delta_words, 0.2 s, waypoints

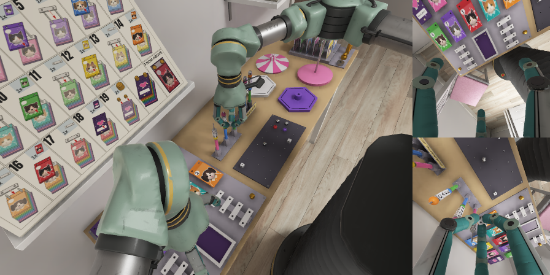R 4 519 456, -3 100 -4, -17 -5 -98, 9, tips 0 -13 147, 10 5 146, -12 8 147. L -91 443 109, 0 100 0, 60 0 80, 142, tips 0 82 147, 71 -41 147, -71 -41 147. Camera 699, -11 79 61, 99 14 0

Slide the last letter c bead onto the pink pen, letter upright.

R left 44 up 29 away 1 tipnear 1 ccw 2 tipleft 1 close 9t500504498i497497498m505495497 L right 0
